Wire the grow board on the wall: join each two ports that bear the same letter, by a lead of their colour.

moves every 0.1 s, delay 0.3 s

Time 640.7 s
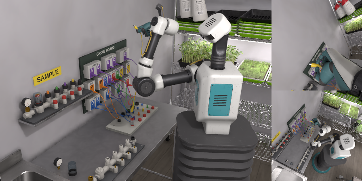C524 R502583634407531521523500597001t514535606i519556608m506545562r490543555l478542551e512638577

B478455500
B478455500
B478454500
B479455500
B479457500
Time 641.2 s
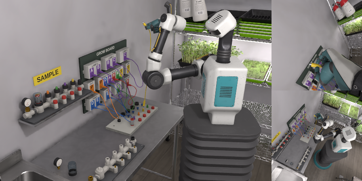C524 R515583657407531521523500597001t514535606i519556608m506545562r490543555l478542551e524638599

B480459500
B481462500
B483465500
B485469500
B488474500
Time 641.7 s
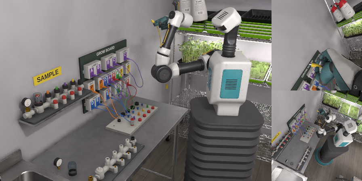C524 R527583679407531521523500597001t514535606i519556608m506545562r490543555l478542551e537638621

B490478500
B492483500
B494488500
B497494500
hold
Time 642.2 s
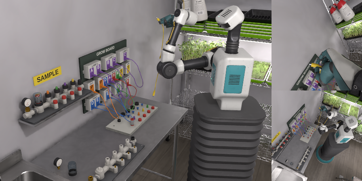C524 R535583693407531521522500597001t514535606i519556608m506545562r490543555l478542551e545638635

hold
hold
hold
hold
hold
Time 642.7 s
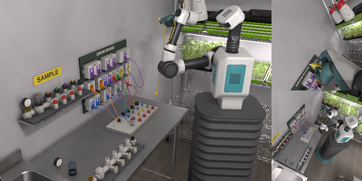C524 R536583694407531521522500597001t514535606i519556608m506545562r490543555l478542551e547638638

hold
R501498497
hold
hold
hold
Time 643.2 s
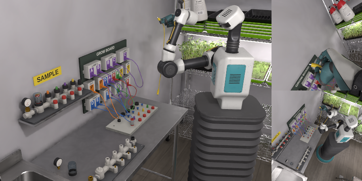C524 R536583695407531521523500597001t514535606i519556608m506545562r490543555l478542551e547638639

hold
hold
hold
Rt504511494i502488492
hold
